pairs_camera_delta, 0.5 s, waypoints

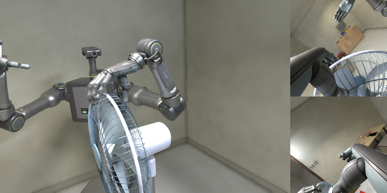R -495 -104 726, 94 18 -29, -32 23 -92, 114, tips 18 -13 147, 25 124 148, 5 125 149, -15 125 145, -33 123 122. L -124 22 686, -14 99 -7, 91 16 39, 85, tips 17 -5 148, 24 -104 149, 4 -113 150, -15 -104 145, -33 -106 130. Camera 1460, -7 -96 -26

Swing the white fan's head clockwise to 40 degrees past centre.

R: position x=+0 y=+0 z=+0 rotation rx=-0.1 ry=+0.0 rz=+0.0 | L: position x=-4 y=-11 z=+48 rotation rx=+1.9 ry=+21.7 rz=+6.0 grip=-15 thumb thumb_x=+1 thumb_y=-4 thumb_z=+0 index index_x=+1 index_y=+7 index_z=+0 middle middle_x=+0 middle_y=+0 middle_z=+0 ring ring_x=+0 ring_y=-1 ring_z=+0 little little_x=+0 little_y=+0 little_z=+0
